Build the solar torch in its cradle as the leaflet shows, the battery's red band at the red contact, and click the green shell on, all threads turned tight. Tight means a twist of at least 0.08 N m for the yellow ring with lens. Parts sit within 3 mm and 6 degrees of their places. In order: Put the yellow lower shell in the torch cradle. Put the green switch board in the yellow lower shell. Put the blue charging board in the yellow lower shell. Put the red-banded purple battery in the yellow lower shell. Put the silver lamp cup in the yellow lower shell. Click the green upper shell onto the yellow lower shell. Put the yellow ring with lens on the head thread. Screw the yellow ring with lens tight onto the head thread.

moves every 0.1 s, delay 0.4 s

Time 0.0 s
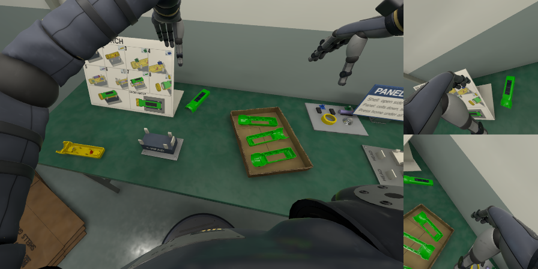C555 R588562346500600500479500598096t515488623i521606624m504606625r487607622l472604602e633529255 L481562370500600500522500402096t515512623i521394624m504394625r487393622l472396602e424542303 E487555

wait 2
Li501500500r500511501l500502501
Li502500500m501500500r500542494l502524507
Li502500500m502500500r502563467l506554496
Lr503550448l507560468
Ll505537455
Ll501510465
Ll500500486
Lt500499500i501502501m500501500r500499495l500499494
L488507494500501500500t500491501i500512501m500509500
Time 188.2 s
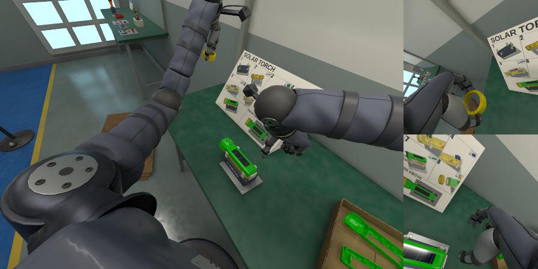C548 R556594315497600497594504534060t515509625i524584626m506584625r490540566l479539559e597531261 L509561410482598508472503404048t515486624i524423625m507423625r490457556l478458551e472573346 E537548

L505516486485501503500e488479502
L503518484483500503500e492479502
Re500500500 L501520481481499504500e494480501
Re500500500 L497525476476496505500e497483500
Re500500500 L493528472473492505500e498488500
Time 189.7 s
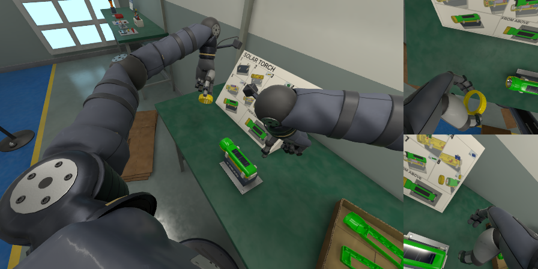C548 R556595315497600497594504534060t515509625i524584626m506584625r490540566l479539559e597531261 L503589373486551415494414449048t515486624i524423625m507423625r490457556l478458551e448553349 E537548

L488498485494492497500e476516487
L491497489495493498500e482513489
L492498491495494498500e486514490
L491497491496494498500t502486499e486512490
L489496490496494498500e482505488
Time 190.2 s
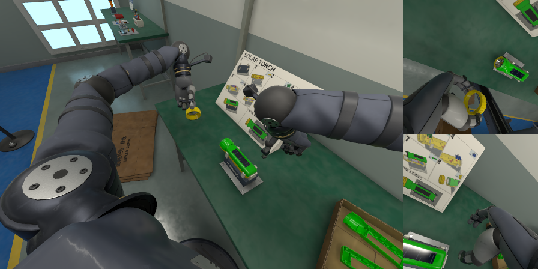C548 R556595315497600497594504534060t515509625i524584626m506584625r490540566l479539559e597531262 L492591356517521404499402478048t515486624i524423625m507423625r490457556l478458551e424563342 E537548

L488494489496493497500e477495486
L488493488495492497500e475487485
L489493489495492498500
L490493491496493498500
L492493493497494498500
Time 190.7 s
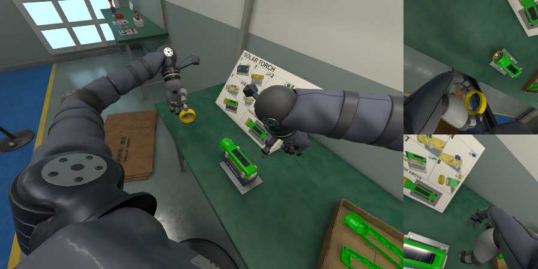C548 R556595315497600497594504534060t515509625i524584626m506584625r490540566l479539559e597531261 L487589350530512405498401486048t516486625i524423625m507423625r490457556l478458551e415569336 E537548

L493493494498494498500
L494494495498495498500
L495495496498496498500t500486498m500506499
L496497498
L498498499499498500500
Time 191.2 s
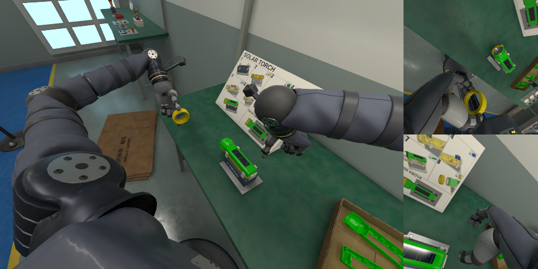C548 R556595315497600497594504534060t515509625i524584626m506584625r490540566l479539559e597531261 L482585345543504410495400493048t516486625i524423625m507423625r490457556l478458551e404562329 E537548

L499499499500499500500
hold
hold
hold
R485512506506496502500 L515514507
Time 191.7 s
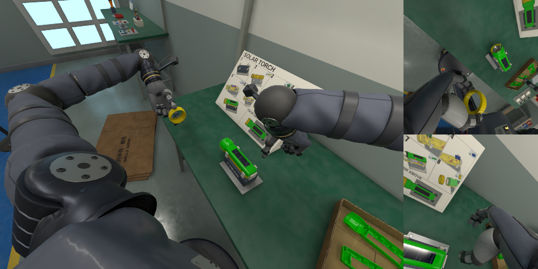C548 R556594315497600497594504534060t515509625i524584626m506584625r490540566l479539559e597531261 L479582344549500413493400496048t515486625i524423625m507423625r490457556l478458551e399559325 E537548

R469524512513492504500 L530528515
R464530515515491505500 L537535518e531525524
R466530515515491505500 L537535519
R474530510512493504500 L536534517
R483530506508496503500 L535534515
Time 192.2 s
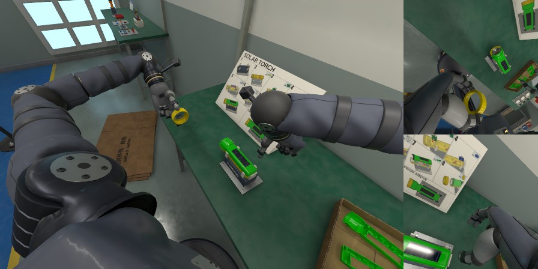C548 R551598318496600503593503538060t515509625i524584626m506584625r490540566l479539559e596532263 L483586346549500413492400495048t515486625i524423625m507423625r490457556l478458551e401560327 E537548

R492528503e499531505 L536534516
R497524501501499501500e504534501 L536534516
R500515500e502521500 L533532510
R501505499e500507500 L529529501
L521524491
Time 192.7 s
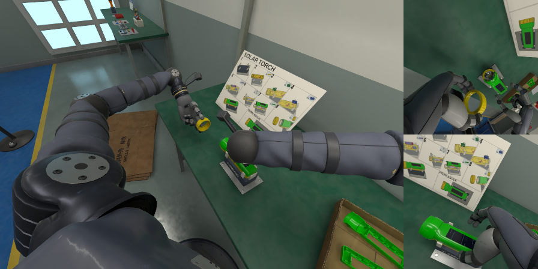C548 R537614324488597522587500549060t515509625i524584626m506584625r490540566l479539559e591544269 L503605355549500413492400496048t515486625i524423625m507423625r490457556l478458551e419573337 E537548

L514518486
L508510490
hold
hold
hold
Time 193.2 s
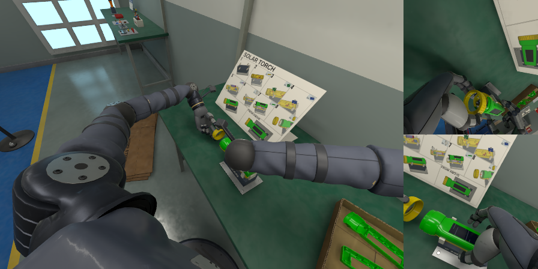C548 R537619324487597522587500549060t515509625i524584626m506584625r490540566l479539559e592553269 L518620356549500413492400496048t515486625i524423625m507423625r490457556l478458551e435583341 E537548

Rt500504500i500497500m500496500
Rt500505500i500496500m500495500
Rm500495500
Rt500504500i500496500m500495500
R500500500t500504500i500495500m500495500
Rt500504500i500494500m500495500
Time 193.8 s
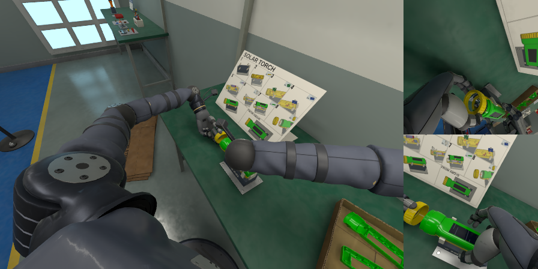C548 R537619324487597522587500549056t515511625i524583626m506582625r490540566l479539559e592553269 L519622355549500413492400495048t515486625i524423625m507423625r490457556l478458551e435584341 E537548

Rt500504500i500494500m500495500
Rt500499500i500494500m500495500
Ri500493500m500495500
Ri500496500m500500499
Rt500512499i500496499m500497499r500500499
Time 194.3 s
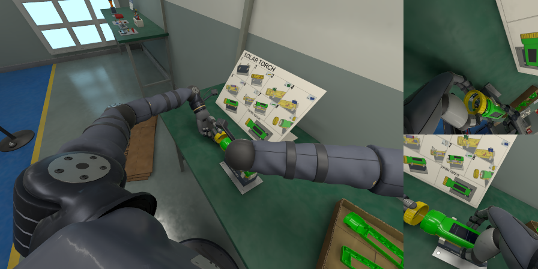C548 R537619324487597522587500549043t515516625i524575626m506574625r490540566l479539559e592553269 L519622355549500413492400495048t515486625i524423625m507423625r490457556l478458551e435584341 E537548

Rt501523496i499493498m500493498r500500497l500500498
Rt502529493i499488496m500488496
Ri498487496r500500497l501500497
Rt502527493i498485496m499485495r500500497
Rl501500498
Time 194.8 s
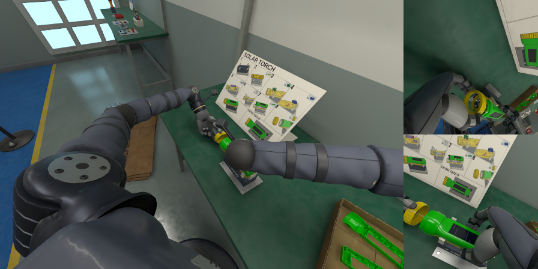C548 R537619324487597522587500549039t515517625i524571626m506571625r490540565l479539559e592553269 L519622355549500413493400495048t515486625i524423625m507423625r490457556l478458551e435584341 E537548

Rr500500497l500500498
hold
Rm500486496r500500497l500500498
L501500498
R500502500r499501498l500501498 L503500493500501500500
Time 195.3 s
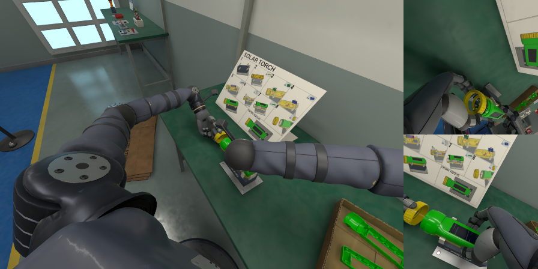C548 R537619324487597522587500549037t515518625i524570625m506571625r491540560l479539555e592553269 L519622355549500413493400495048t515486625i524423625m507423625r490457556l478458551e435584341 E537548

R500503500 L504500491
L505500491
Rr500501499l500501499 L505500492
L504500492
L503500494503500493500
Rr500502499l500501499 L503501495510501481500
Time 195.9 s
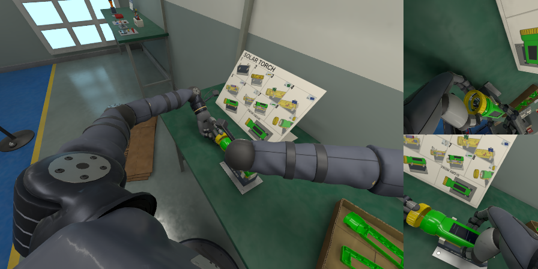C548 R537619324487597523587500549037t515518625i524570625m506570625r490541557l479540552e592553269 L520622352548500412492400495048t515486625i524423625m507423625r490457556l478458551e434585341 E537548

L503500496515501472500
L502500498517500469500
L502500498517500469500
L503500498517500469500e486512486
L503500498517500468500
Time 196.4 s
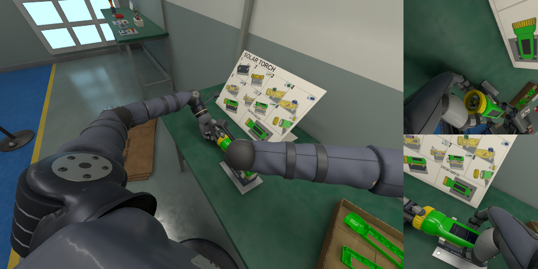C548 R537619324487597522587500549037t515518624i524570625m506570625r490542556l478541551e592553269 L522622349548500412480403489048t516485624i524423625m507423625r490457556l478458551e431586339 E537548

L503500498518500468500
L502501498518500469500
L503501498517500469500
R500502500500500500500 L503501498513500475500
L501501498506499487500
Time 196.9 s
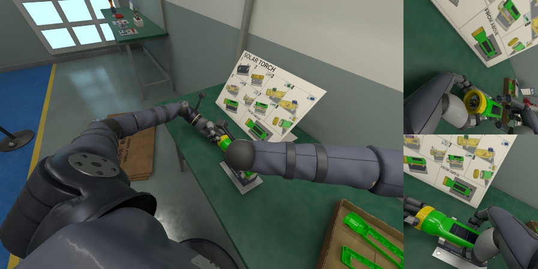C548 R537619324487597522587500549037t515518624i524570625m506570625r490543556l478542551e592553269 L522623350548500412433436463048t515485624i524422625m507423625r490457556l478458551e422593331 E537548

L501500498
Lt498486498
hold
L500500500
hold
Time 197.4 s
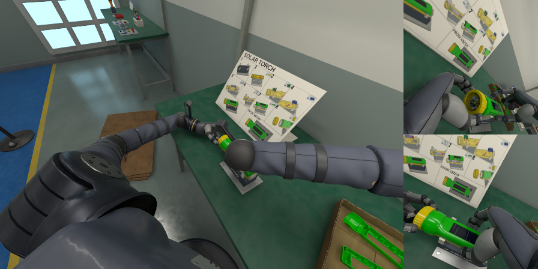C548 R537619324487597522587500549037t515518624i524570625m506570625r490543556l478542551e592553269 L523623350548500413414482452048t516486624i524423625m507424625r490457556l478458551e424604324 E537548

hold
hold
Lt499492499i500504499m500503499
Lt500499500i500501500m500501500
Lt500501500i500499500m500499500
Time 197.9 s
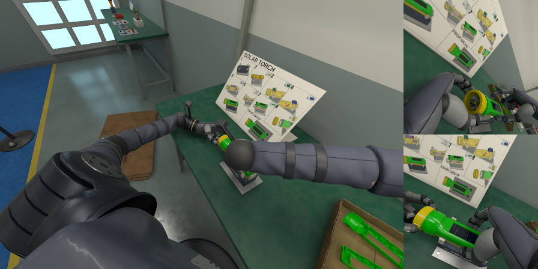C548 R537619324487597523587500549037t515518624i524570625m506570625r490543556l478542551e592553269 L522623350549500413414482452049t515486624i524422625m507423625r490457556l478458551e424604324 E537548

Lt500502500i500497500m500497500
Lt500503500i500496500m500496500
Lt500505500i500495500m500494500r500501501l500501501
Lt500503500r500503503
Lr500502506l501502505
L501498500505501501500r500501504l501501504
L501494500515502504500t500499500r500500503
L501490500524502506500r500500502l500500502
L501489500527502506500r500500502
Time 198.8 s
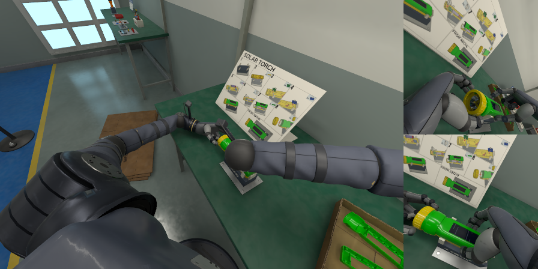C548 R537619324487597523587500549037t515518624i524570625m506570625r490543556l478542551e592553269 L522623350549500413414482452060t515491624i524416625m507417625r490459557l478459552e424604324 E537548

L501489499527502506500r500500502l500500502
L500489499527502507500r500500502
Rt503528493i499487497m499486495 L504487502523502506500r500500502l500500502
L515484508513501503500r500500502
L517488510
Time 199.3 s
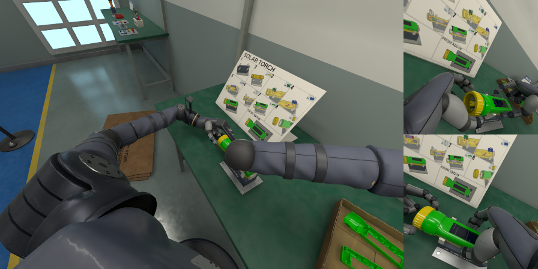C548 R537619324487597523587500549037t515518624i524570625m506570625r490543556l478542551e592553269 L523621350545529416413491451060t515491624i524416625m507416625r490460563l478460557e420598327 E537548

L505501503l501500501
L495515497500500500500t499498500
L494526496
L500531500t495497500e503510496
L509528504t494494500e511511500
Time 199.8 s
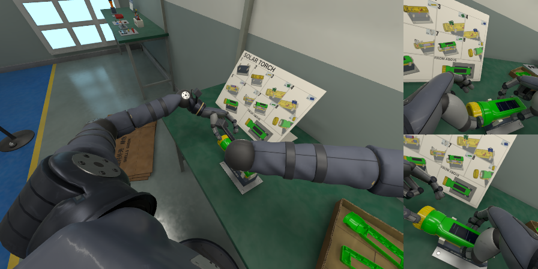C548 R537619324487597523587500549037t516518625i524570625m506570625r490543556l478542551e592553269 L527615352539558428412500452061t516492624i524416625m507416625r490460566l478461559e421591331 E537548

L505519502t495491500
L483510491t497489500
L470502484t499489500
L482494490t501498500
L499487499t502502500
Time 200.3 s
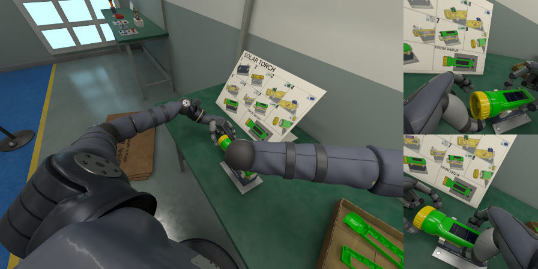C548 R537619324487597523587500549037t516518625i524570626m506570625r490543556l478542551e592553269 L526626352539558428412499452067t516498624i524416625m507416625r490460566l479461560e422595330 E537548

L505481502t502504500
L503478501i500504500
L500477499i500505500
L497478498
L493481496i500501500m500503500
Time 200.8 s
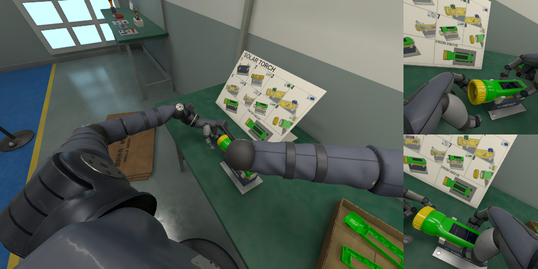C548 R537619324487597523587500549037t515518625i524570626m506570625r490543556l478542551e592553269 L520626348540558429413500451059t514488624i523413625m507416625r490460566l479461560e414592327 E537548

L500487500i500499500m500504500
L522496512
L533504518
L517511509m500499500
L498518498m500499500
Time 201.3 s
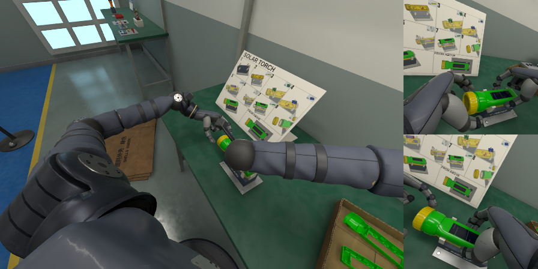C548 R537619324487597523587500549037t515518625i524570626m506570625r490543556l478542551e592553269 L519614347539558429412500452060t515490624i524417625m507413625r490460566l479461560e412587328 E537548

L493527495e496505494
L500532499
L509528504t496494501
L505520502t496491501
L483510490t498489501
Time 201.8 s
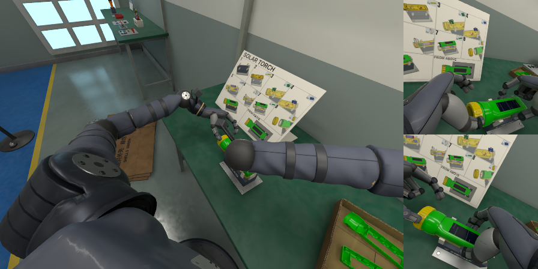C548 R537619324487597523587500549037t516518625i524570626m506570625r490543556l478542551e592553269 L526617352539557428412500452062t518493624i524416625m507416625r490460566l479461560e420592331 E537548

L470502483t500489500
L481493490t501498500
L499487499t501502500
L505481502t501504500
L502478501i501504500
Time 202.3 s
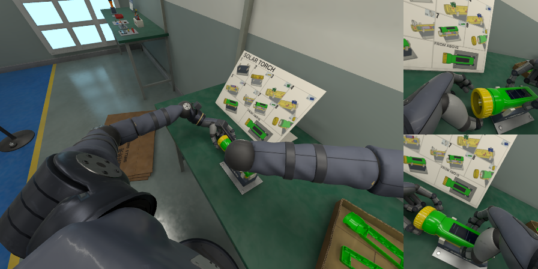C548 R537619324487597523587500549037t516518625i524570626m506570625r490543556l478542551e592553269 L524629350539557428412500452060t513491625i524416625m507416625r490460566l479461560e419596327 E537548

L499476500i501505500
L497478498
L494481496m500504499
L500486500i500499500m500505499
L522495512e522508512
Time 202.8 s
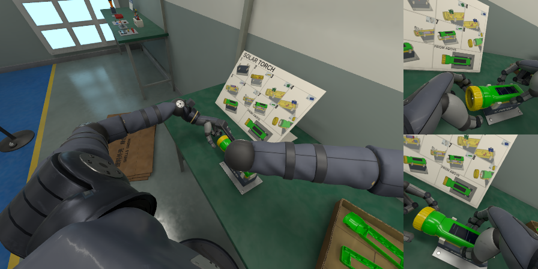C548 R537619324487597523587500549037t515518625i524570626m506570625r490543556l478542551e592553269 L520622348539558428413500452062t515490625i524413625m506414626r490460566l479461560e414591327 E537548

L533504518e534515515
L517512509m500499500
L498519498
L493528495
Rt501528493m500486495 L500531499t496497500
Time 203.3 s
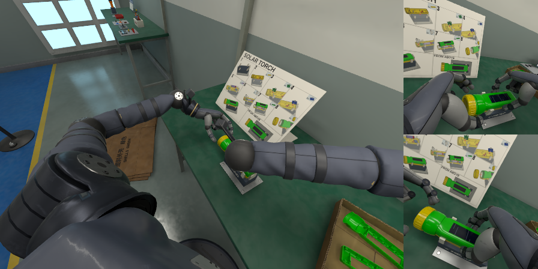C548 R537619324487597523587500549037t515518625i524570626m506570625r490543556l478542551e592553270 L523613349540558429413500452059t515491625i524417625m506417625r490460566l479461560e416589330 E537548

L509527504t496494500
L511519506t496491500
L508509505t498488500
Lt500487500
Lt503487500
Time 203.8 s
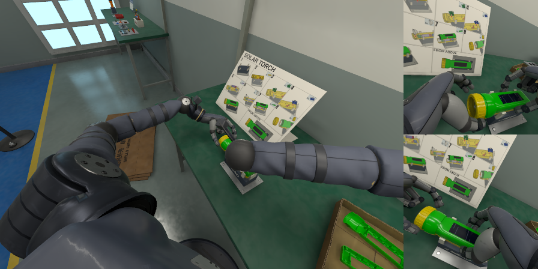C548 R537619324487597523587500549037t516518625i524570626m506570625r490543556l478542551e592553269 L526623351539557428412499452066t517497624i524416625m506416625r490460566l479461560e421594330 E537548

Lt504487500
L494499497t505487500
L476500488t506487500
L468498484
L481493491t503501501
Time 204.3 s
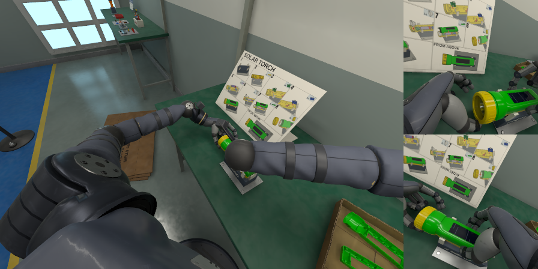C548 R537619324487597523587500549037t516518625i524570626m506570625r490543556l478542551e592553269 L529629352539558428412500452063t511494624i524416625m506416625r490460566l479461560e424597329 E537548

L498487500t500507501
L504481503t499508500
L502478501i500504500
L500477499t499503500i500505500
L497478498e494487503
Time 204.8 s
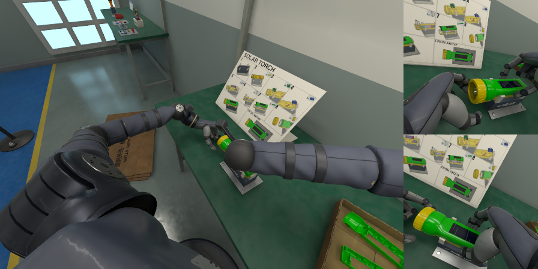C548 R537619324487597523587500549037t515518624i524570626m507570625r490543556l478542551e592553269 L520627348540558429413500451054t517484624i524413625m506416625r490460566l479461560e414593326 E537548

L494481496i500501500e490485501
L500487500i500499500m500504500
L522496512
L533504518
L517511509m500499500
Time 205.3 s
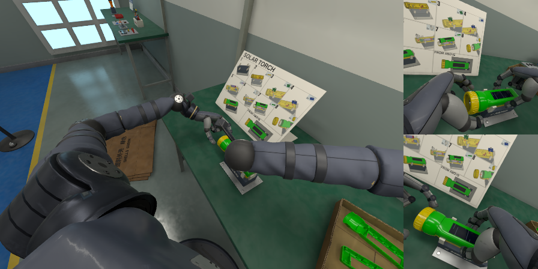C548 R537619324487597523587500549037t515518625i524570626m507570625r490543556l478542551e592553269 L519616348539558429413500452061t515491624i524417625m506413625r490460566l479461560e413589328 E537548

L497519498m500499500
L493528496
L500531499t496497500
L509527504t495494500
L504520502t495490500
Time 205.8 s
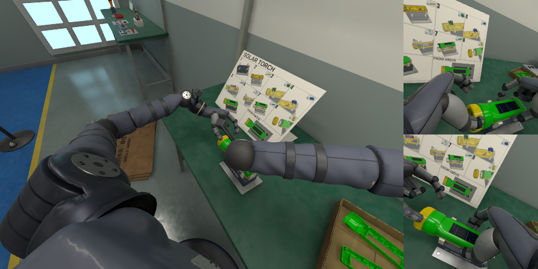C548 R537619324487597523587500549037t516518625i524570626m506570625r490543556l478542551e591553269 L526616352539557428412500452061t518493624i524416625m506416625r490460566l479461560e420592331 E537548

L482510491t497488500
L470501484t500490500
L482493490t501499500
L499487499t502503500
L505481502e500491506
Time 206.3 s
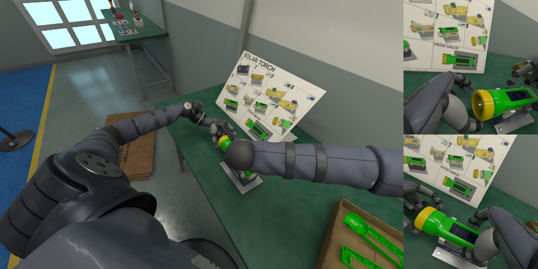C548 R537619324487597523587500549037t516518625i524570626m506570625r490543556l478542551e592553269 L526628351539557428412500452061t513492624i524416625m506416625r490460566l479461560e422597329 E537548

L502478501i501504500e498488506
L499477500i500505500
L497478498
L494481496m500504500
L500487500i500499500m500504500
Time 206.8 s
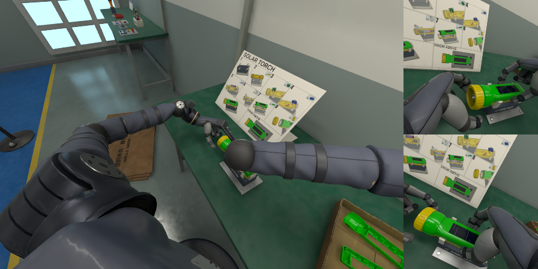C548 R537619324487597522587500549037t515518625i524570626m507570625r490543556l478542551e592553269 L520622348539558428413500451061t515490624i524413625m506415625r490460566l479461560e414592327 E537548

L522496513m500504500
L533504518m500502500
L517511508m500499500
L497519498m500499500
L493528496
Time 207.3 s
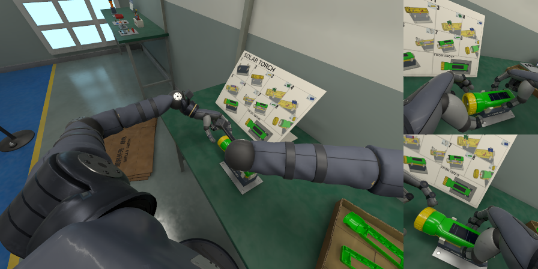C548 R537619324487597523587500549037t515518624i524570626m507570625r490543556l478542551e592553269 L521613348540558429413500451059t515490624i524417625m506416625r490460566l479461560e412587328 E537548

L500532499
L509528504t496494501
L504519502t496491501
L482509491t497489501
L470502484t499490500e468486488
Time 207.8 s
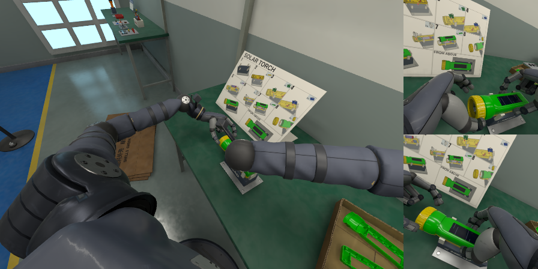C548 R538619324488597523587500549037t516518625i524570626m506570625r490543556l478542551e593553269 L526622351539557428412500452065t518497624i524416625m506416625r490460566l479461560e421593330 E537548

L482494490t501498500e480486495
L499487499t502502500
L505481502
L502478501t501503500
L500476500i501504501
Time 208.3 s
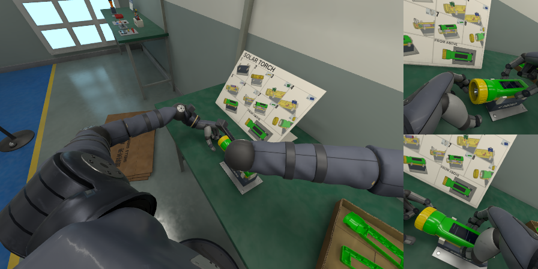C548 R537619324487597523587500549037t515518624i524570626m506570625r490543556l478542551e592553269 L520628347540558429413500451057t513487625i523414625m506416625r490460566l479461560e416594326 E537548

L497478498
L494481496
Rt503528493m499486494 L493486495i500500499m500504500
L495493497i500499499m500504499
hold
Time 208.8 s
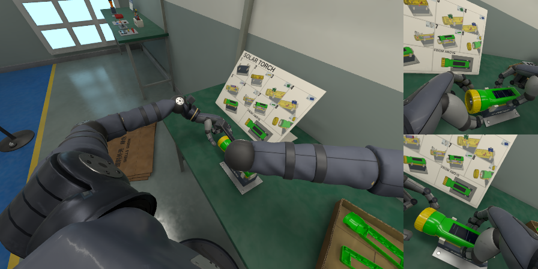C548 R537619324487597523587500549037t515518624i524570626m507570625r490543556l478542551e592553269 L520618348539558429413500452061t515491625i524416626m506413626r490460566l479461560e414590327 E537548

Lm500503499
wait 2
L520502512
L537505521m500503500
L526510513m500500501
L502516500m500498501
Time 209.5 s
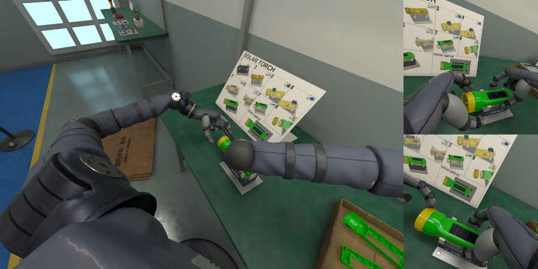C548 R537619324487597523587500549037t515518624i524570626m506570625r490543556l478542551e592553269 L518613346540558428412500452060t515491625i524416625m507415625r490460566l479461560e411586327 E537548

L492524496
L497531498t496497500
L507529503t495494500e508511498
R500502500 L508522504t495491500
L489511494t497489500
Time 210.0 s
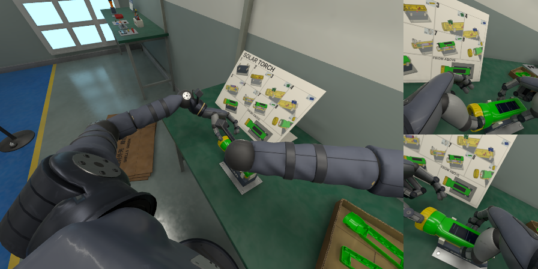C548 R537620324487597522587500549037t516518625i524570625m506570624r490543556l478542551e592553269 L527617351539557428412499452062t518494625i524416625m506417625r490460566l479461560e420593330 E537548

L470504484t499488500
L476496487t501496500
L495489497t502502500
L505482502
L504478502t501503500i500505501
